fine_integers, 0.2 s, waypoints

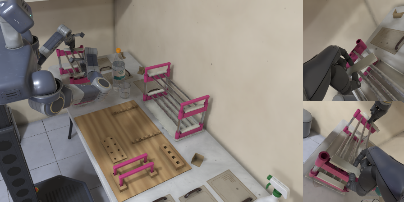R 388 336 959, 0 5 -100, 5 100 5, 9, tips 17 30 106, 18 63 108, 6 45 62, -10 43 56, -22 42 51. L 408 637 978, 4 9 -100, -40 -91 -9, 9, tips 18 -30 107, 18 -63 108, 6 -45 62, -10 -43 56, -22 -42 51. Base. Camera -9 -1087 1868, 43 67 -61, 87 -49 6
38795,33595,95872,812,31396,739,867,1742,3027,10629,1823,6319,10834,620,4469,6249,-979,4264,5578,-2191,4178,5097,40811,63723,97823,-29834,6301,-294,895,1780,-2987,10672,1818,-6279,10778,647,-4484,6221,-988,-4319,5578,-2171,-4161,5064,0,0,0

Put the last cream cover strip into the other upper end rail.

38913,33584,95849,825,31379,744,0,1762,3480,10358,1894,5779,10655,620,4471,6242,-994,4207,5605,-2157,4183,5111,40990,68375,97882,-30174,3810,-157,0,1815,-3416,10475,1890,-5795,10594,647,-4486,6212,-999,-4345,5559,-2132,-4162,5063,4,0,-2
